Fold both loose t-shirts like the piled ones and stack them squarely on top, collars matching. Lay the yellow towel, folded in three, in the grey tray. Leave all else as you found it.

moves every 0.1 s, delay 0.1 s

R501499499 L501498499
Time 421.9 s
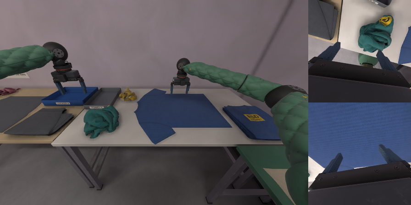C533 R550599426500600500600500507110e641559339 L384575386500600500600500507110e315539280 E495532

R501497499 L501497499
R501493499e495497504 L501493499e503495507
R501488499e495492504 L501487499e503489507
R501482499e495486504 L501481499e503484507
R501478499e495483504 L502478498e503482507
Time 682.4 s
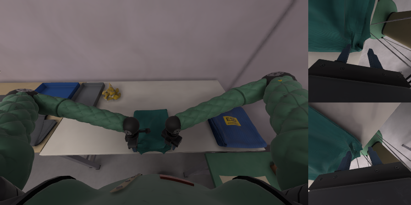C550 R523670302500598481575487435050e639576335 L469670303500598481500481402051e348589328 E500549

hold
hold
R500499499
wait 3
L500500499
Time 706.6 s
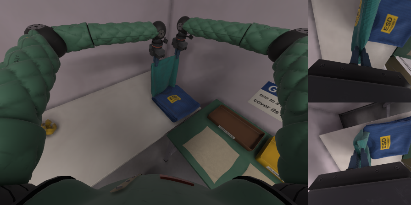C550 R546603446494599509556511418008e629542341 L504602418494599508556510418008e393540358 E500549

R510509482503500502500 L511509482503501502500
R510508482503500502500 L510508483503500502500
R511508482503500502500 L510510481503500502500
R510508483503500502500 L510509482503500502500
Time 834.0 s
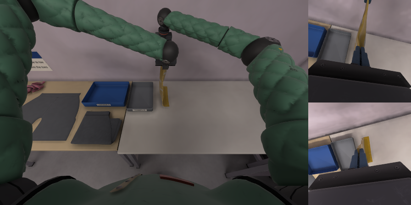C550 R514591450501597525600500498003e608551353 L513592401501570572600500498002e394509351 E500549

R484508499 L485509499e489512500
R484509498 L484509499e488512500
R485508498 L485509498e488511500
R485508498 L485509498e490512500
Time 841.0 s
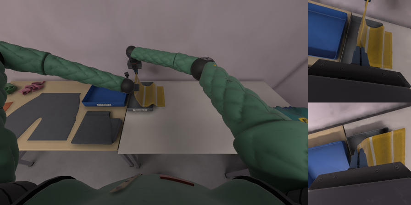C550 R461640452501597525600500498003e562575362 L460641402502572569600500498002e352541335 E500549

R497515499 L496516498497500500500e496524499
R497515498 L497515498497500500500e499514501
R497513498 L497513498497500500500e502510502
R498508498 L499508498498499500500e503507503
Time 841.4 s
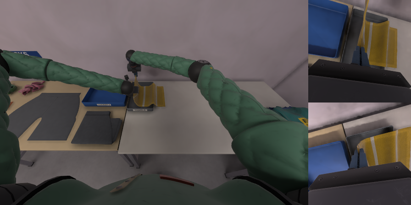C550 R459647452501597525600500498003e560579361 L458649402502576565600500498002e351548334 E500549

Le503503503
hold
L501499498
hold
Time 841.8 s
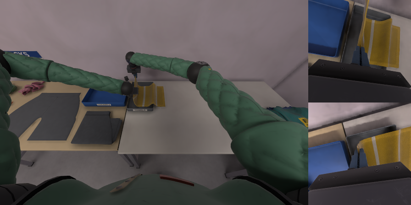C550 R458649452501597525600500498003e559579361 L458650401501576565600500498002e351548334 E500549

hold
hold
L501498499
hold
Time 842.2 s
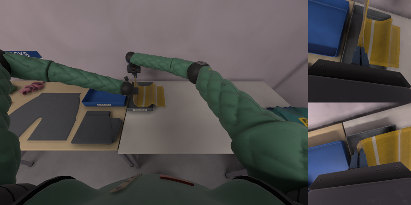C550 R458649452501597525600500498003e559579361 L458650401501576565600500498002e351548334 E500549

hold
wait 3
R503504499500500502500 L502504499499500502500
R504510499500500505500 L503510498498500505500
R505514499500500506500 L504514498497500506500
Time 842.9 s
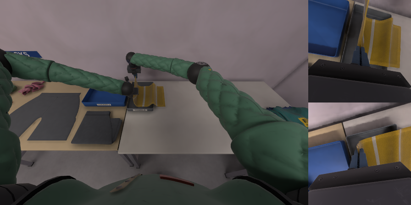C550 R459652452497597525600504498003e561581361 L458653401498577563600504498002e353548336 E500549

R505512499500500506500 L505513498497500506500
R508510499500500506500 L506511498497500506500e522503516
R511509499500500507500 L510509498497499507500e525499519
R512507499501499507500 L512507498497499507500
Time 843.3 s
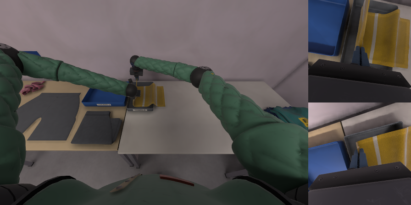C550 R462657452489596525599512498003e567587359 L460658401492579560599511498002e360548341 E500549

R513506499501499507500 L514507498497499507500
R513507498500500507500e510512496 L513508498497500507500
R513507499500500507500 L512507498497500507500
R512506499500500506500 L512506498498500507500
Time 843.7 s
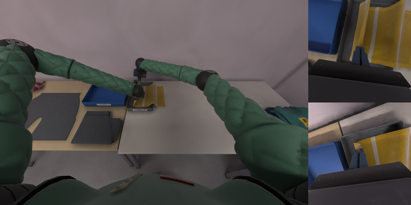C550 R466660451480595525598521498003e575590357 L465661401484581557598521498002e369549348 E500549

R512507499500500506500 L512506498498499506500
R511507498500500506500 L512505498498499506500
R512507499500500506500 L512505498498499506500e527504514
R512505499500500506500 L512505498499500506500e526503513
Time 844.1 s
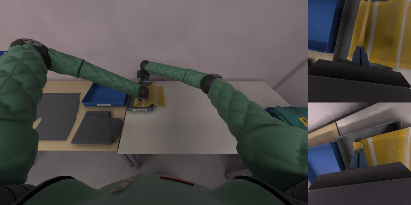C550 R471665451472593525596529498003e581595355 L470665400476580555596530498002e379550352 E500549

R512506498500500506500 L512505498499500506500
R512507499500500506500 L512506498498499506500
R511506499500500506500 L512505499498499506500
R512507499501500506500 L511507499498499506500
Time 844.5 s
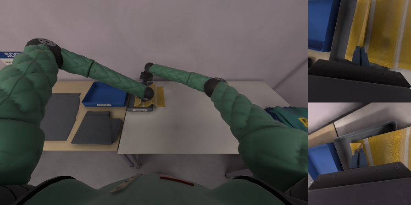C550 R476668451465590525593537498003e587600352 L475668400469579553593537498002e388552356 E500549

R513509499501500506500 L511508499499499506500
R512508499500500506500 L512507498499499506500
R511508499500500506500 L512507498499500506500e526508509
R511507499500500506500 L512507498499500505500e526507509
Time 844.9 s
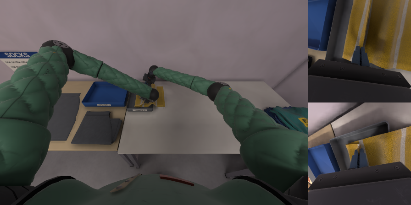C550 R480672451458587526590543498003e593604349 L479671400463577552590544498002e397554360 E500549

R510508498500500506500 L511507499499499505500
R507504499 L507503499499499504500
hold
hold
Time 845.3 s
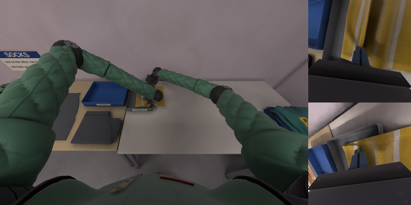C550 R483674451454585525588548498003e595607346 L481673400459576551588548498002e403555361 E500549

hold
hold
R499498499
R499498499 L499499499
R499498499 L498499499
